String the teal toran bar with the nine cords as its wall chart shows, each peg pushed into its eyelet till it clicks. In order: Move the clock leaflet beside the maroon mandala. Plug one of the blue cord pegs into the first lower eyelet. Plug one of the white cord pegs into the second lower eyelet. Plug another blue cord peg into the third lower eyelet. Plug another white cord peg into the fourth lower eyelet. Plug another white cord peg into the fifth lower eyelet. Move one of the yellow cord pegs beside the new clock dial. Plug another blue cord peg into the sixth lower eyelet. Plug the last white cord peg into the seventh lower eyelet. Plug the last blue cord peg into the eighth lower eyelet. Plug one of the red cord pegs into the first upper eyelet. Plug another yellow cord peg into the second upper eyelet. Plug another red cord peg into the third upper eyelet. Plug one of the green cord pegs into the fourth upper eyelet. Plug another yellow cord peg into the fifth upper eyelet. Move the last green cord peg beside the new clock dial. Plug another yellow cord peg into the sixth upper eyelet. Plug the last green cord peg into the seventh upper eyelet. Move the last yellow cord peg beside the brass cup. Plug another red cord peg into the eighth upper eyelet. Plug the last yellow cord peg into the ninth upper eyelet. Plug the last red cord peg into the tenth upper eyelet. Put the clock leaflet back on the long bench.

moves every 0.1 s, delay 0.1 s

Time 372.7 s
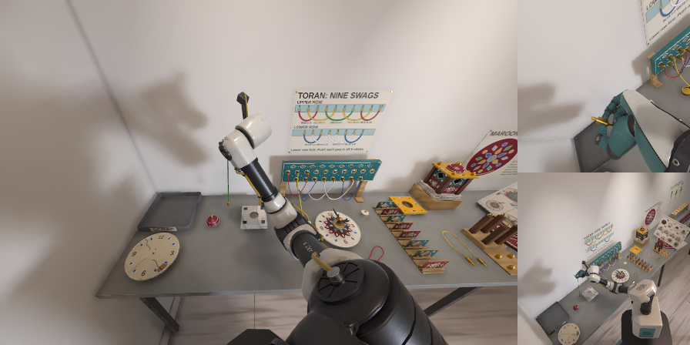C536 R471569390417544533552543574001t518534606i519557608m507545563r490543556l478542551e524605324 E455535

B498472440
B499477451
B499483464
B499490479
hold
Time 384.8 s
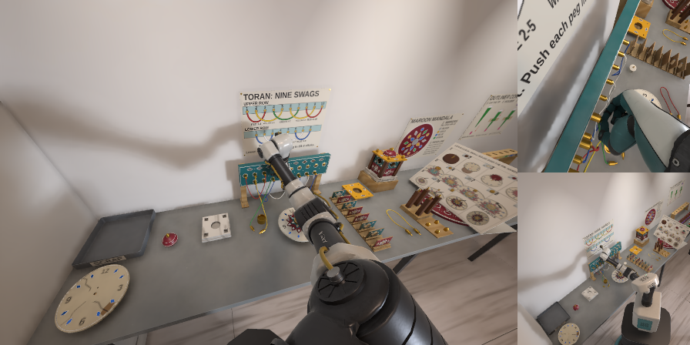C535 R522625420447583518585550516000t516542607i519551608m507544570r490540562l479539556e542596331 E455535

Rm500500497r500500497l500500498
Rm500500497l500500498
hold
R498498501t503509494i502491494
R499498499t502500498i500501497m500500502r500500502l500500502
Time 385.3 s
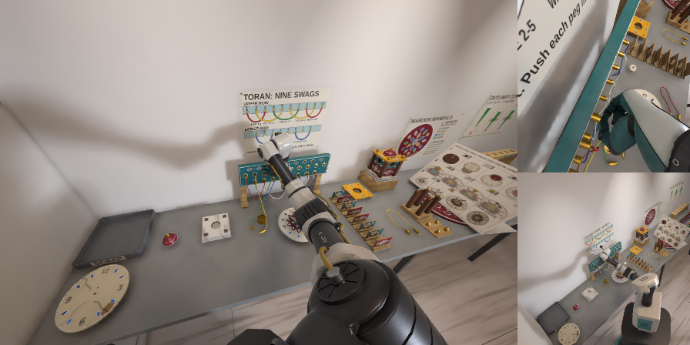C535 R522625420447583518585550516000t516542607i519551608m507544565r491540559l479539553e542596331 E455535

R500498498500500501500t502489500i499511500m500500505r499500504l500500504
R500498497t501487499i498514500
R503494494t501485501i498514501
R508488489500498499500t500492500i499507500m499500505r500500502l500500502
R510487484500493498500t500498501i500502500r500500502
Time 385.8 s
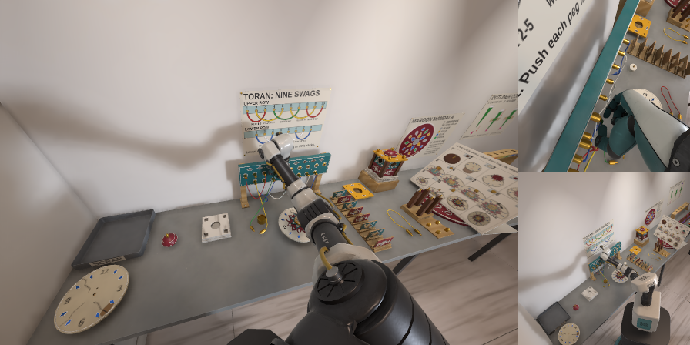C536 R522625418447583518584551516009t517530606i518564608m507544570r490540563l479539557e545597329 E455535

R507494481499487498500i500499500r500500502l500500502
R502505478499479497500m500500501r500500502
R497513477498472497500
R494518476498468496500
R493519476498467497500
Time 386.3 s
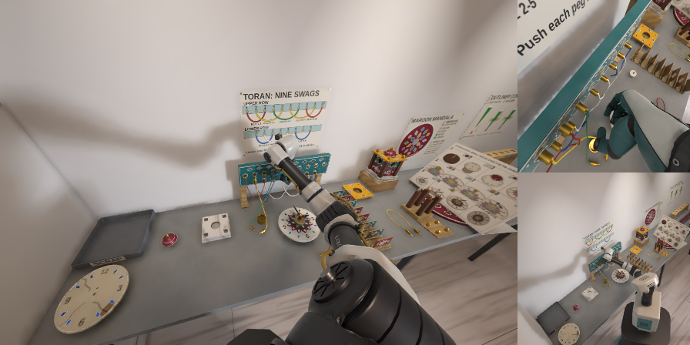C536 R524625410447585505580548536012t517528607i517566608m506543574r490540566l478539559e559595325 E455535

R493518478500469498500
R493517481500471499500
R493517483501471500500
R493518484502471501500
R492519484503470501500
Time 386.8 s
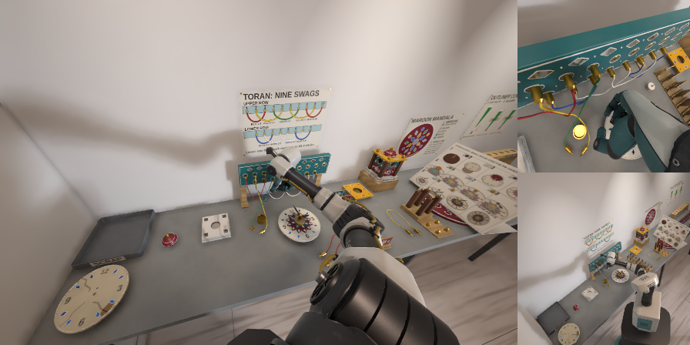C536 R521634400455587478554546570011t517528607i517566608m506543574r490540566l478539559e568594321 E455535

R491520484504469502500
R491520484506468503500
R491521484507467504500
R490523483509466505500
R490525482511464506500
